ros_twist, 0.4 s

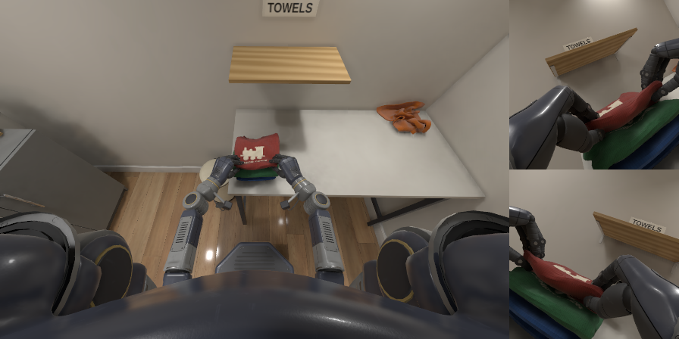R 474 -76 92, 61 48 -63, 63 20 75, 3, tips 17 37 125, 18 57 127, 3 54 126, -12 47 122, -27 49 109. L 472 61 93, 60 -49 -64, -63 21 -75, 4, tips 16 -33 125, 21 -53 126, 3 -52 127, -13 -47 122, -28 -49 109. Base. Head 0 60. Camera 98 0 695, 50 0 -87, 0 -100 0

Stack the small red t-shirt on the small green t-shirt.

right_twist: {linear: {x: -0.012, y: 0.001, z: -0.007}, angular: {x: -0.02, y: 0.02, z: 0.00}}
right_gripper: {position: 0.000}
right_thumb: {thumb_x: 0.000, thumb_y: 0.000, thumb_z: 0.000}
right_index: {index_x: 0.000, index_y: 0.000, index_z: 0.000}
right_middle: {middle_x: 0.000, middle_y: 0.000, middle_z: 0.000}
right_ring: {ring_x: 0.000, ring_y: 0.000, ring_z: 0.000}
right_little: {little_x: 0.000, little_y: 0.000, little_z: 0.000}
left_twist: {linear: {x: -0.012, y: 0.002, z: -0.006}, angular: {x: 0.01, y: 0.01, z: 0.00}}
left_gripper: {position: 0.000}
left_thumb: {thumb_x: 0.000, thumb_y: 0.000, thumb_z: 0.000}
left_index: {index_x: 0.000, index_y: 0.000, index_z: 0.000}
left_middle: {middle_x: 0.000, middle_y: 0.000, middle_z: 0.000}
left_ring: {ring_x: 0.000, ring_y: 0.000, ring_z: 0.000}
left_little: {little_x: 0.000, little_y: 0.000, little_z: 0.000}
cmd_vel: {linear: {x: 0.000, y: 0.000}, angular: {z: 0.000}}
head: {pan: 0.00, tilt: 0.00}
